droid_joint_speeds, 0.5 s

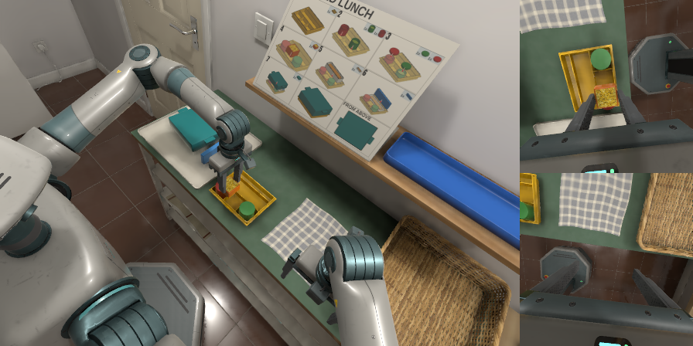R joints 154 75 -129 126 -64 101 -132, 392 -427 188, 0 0 -100, 0 -100 0, 128. L joints 106 13 -92 105 105 -88 1, 507 -33 108, -1 1 -100, -100 0 1, 53. Torso joints 542. Base. Camera 171 -380 825, 49 34 -80, 68 -72 11

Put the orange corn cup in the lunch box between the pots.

[0.00, 0.00, 0.00, 0.00, 0.00, 0.00, 0.00, 0.00, -0.02, -0.06, -0.01, -0.04, -0.02, 0.01, 0.01, 0.62, 0.000, 0.000, 0.000, 0.000]
